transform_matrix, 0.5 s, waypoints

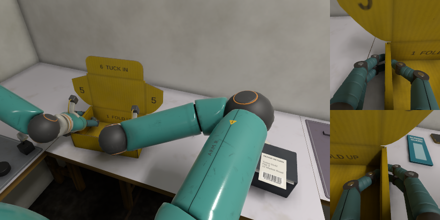R 552 -103 30, 79 -11 -60, -2 -99 16, 4, tips 0 -16 143, 12 6 147, -12 4 144. L 567 118 35, 83 4 -55, -3 -99 -12, 4, tips 0 18 142, 12 -4 148, -12 -2 143. Base. Camera 45 -250 537, 77 13 -62, 18 -98 2
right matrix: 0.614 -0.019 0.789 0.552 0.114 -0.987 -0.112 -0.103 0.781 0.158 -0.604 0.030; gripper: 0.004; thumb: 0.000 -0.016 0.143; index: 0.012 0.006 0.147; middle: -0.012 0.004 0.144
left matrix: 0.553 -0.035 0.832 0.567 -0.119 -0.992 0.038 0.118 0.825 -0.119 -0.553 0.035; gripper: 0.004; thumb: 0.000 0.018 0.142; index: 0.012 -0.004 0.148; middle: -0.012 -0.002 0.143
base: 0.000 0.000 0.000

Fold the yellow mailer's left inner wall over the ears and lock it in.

right matrix: 0.621 -0.021 0.784 0.553 0.044 -0.997 -0.061 -0.103 0.783 0.072 -0.618 0.043; gripper: 0.031; thumb: 0.000 -0.033 0.145; index: 0.012 0.025 0.147; middle: -0.012 0.024 0.145
left matrix: 0.590 -0.014 0.807 0.566 -0.068 -0.997 0.033 0.117 0.804 -0.075 -0.589 0.039; gripper: 0.030; thumb: 0.000 0.033 0.144; index: 0.012 -0.023 0.147; middle: -0.012 -0.022 0.145
